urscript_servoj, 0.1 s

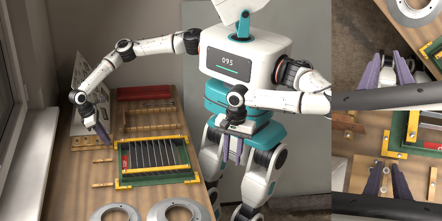R joints 69 60 -97 60 109 -82 36, 400 -451 27, -31 26 -91, 64 77 0, 22. L joints 108 50 -106 129 -82 81 94, 341 180 218, -1 0 -100, 30 -95 0, 31. Torso joints 375. Base. Camera 1353 814 1135, -62 -59 -52, -68 73 -1
servoj([1.2093, 1.0453, -1.6873, 1.0522, 1.8940, -1.4385, 0.6237]) # right
rq_move(211) # right
servoj([1.8884, 0.8685, -1.8582, 2.2498, -1.4311, 1.4092, 1.6418]) # left
rq_move(194) # left
set_torso([0.375])
set_base([0.000, 0.000, 0.0000])

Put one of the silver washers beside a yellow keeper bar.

servoj([1.2096, 1.0472, -1.6874, 1.0572, 1.8922, -1.4364, 0.6272]) # right
rq_move(254) # right
set_base([0.000, 0.000, -0.0002])
